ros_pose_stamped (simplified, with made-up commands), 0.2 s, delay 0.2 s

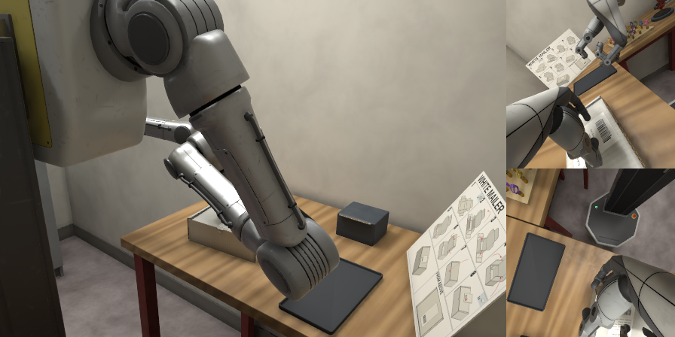R 407 -180 167, 77 -36 -53, -48 23 -85, 24, tips 15 23 122, 17 78 124, 7 47 80, -11 43 71. L 497 -34 119, 1 -1 -100, 0 100 -1, 20, tips 16 -25 122, 17 -77 124, 7 -47 80, -11 -44 71. Base. Camera -362 -635 618, 80 49 -34, 52 -85 1
right_pose: {position: {x: 0.4073, y: -0.1803, z: 0.1668}, orientation: {x: -0.470, y: 0.737, z: -0.408, w: 0.262}}
right_gripper: {position: 0.0239}
right_thumb: {thumb_x: 0.0151, thumb_y: 0.0226, thumb_z: 0.1222}
right_index: {index_x: 0.0169, index_y: 0.0783, index_z: 0.1237}
right_middle: {middle_x: 0.0067, middle_y: 0.0470, middle_z: 0.0799}
right_ring: {ring_x: -0.0107, ring_y: 0.0430, ring_z: 0.0709}
left_pose: {position: {x: 0.4970, y: -0.0342, z: 0.1185}, orientation: {x: -0.002, y: 1.000, z: -0.003, w: 0.003}}
left_gripper: {position: 0.0205}
left_thumb: {thumb_x: 0.0155, thumb_y: -0.0251, thumb_z: 0.1219}
left_index: {index_x: 0.0171, index_y: -0.0766, index_z: 0.1238}
left_middle: {middle_x: 0.0068, middle_y: -0.0468, middle_z: 0.0804}
left_ring: {ring_x: -0.0110, ring_y: -0.0437, ring_z: 0.0710}
base: {forward: 0.0000, left: 0.0000, turn_left: 0.000}

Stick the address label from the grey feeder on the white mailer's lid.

right_pose: {position: {x: 0.4072, y: -0.1798, z: 0.1668}, orientation: {x: -0.470, y: 0.737, z: -0.408, w: 0.262}}
right_gripper: {position: 0.0237}
right_thumb: {thumb_x: 0.0157, thumb_y: 0.0224, thumb_z: 0.1222}
right_index: {index_x: 0.0169, index_y: 0.0784, index_z: 0.1237}
right_middle: {middle_x: 0.0067, middle_y: 0.0470, middle_z: 0.0800}
right_ring: {ring_x: -0.0107, ring_y: 0.0430, ring_z: 0.0710}
left_pose: {position: {x: 0.5354, y: 0.0287, z: 0.1555}, orientation: {x: -0.002, y: 1.000, z: -0.003, w: 0.000}}
left_thumb: {thumb_x: 0.0155, thumb_y: -0.0248, thumb_z: 0.1221}
left_index: {index_x: 0.0170, index_y: -0.0761, index_z: 0.1234}
left_middle: {middle_x: 0.0068, middle_y: -0.0468, middle_z: 0.0805}
left_ring: {ring_x: -0.0110, ring_y: -0.0437, ring_z: 0.0711}
